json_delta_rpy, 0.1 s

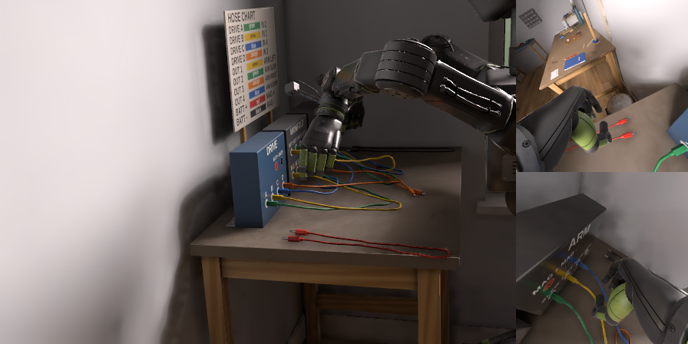R 514 -348 96, 21 6 -98, 8 -100 -4, 13, tips 17 27 106, 17 67 108, 7 44 74, -10 40 66, -21 39 60. L 469 284 138, 24 0 -97, 1 -100 0, 9, tips 18 -30 106, 18 -65 108, 7 -43 74, -10 -40 66, -22 -39 59. Base. Camera 136 1535 504, 32 -91 -26, -95 -31 -7

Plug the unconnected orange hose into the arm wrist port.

{"right": {"position": {"x": -3.9, "y": 9.7, "z": 11.2}, "rotation": {"roll": 0.0, "pitch": 0.0, "yaw": 4.5}, "grip": 0.14}}
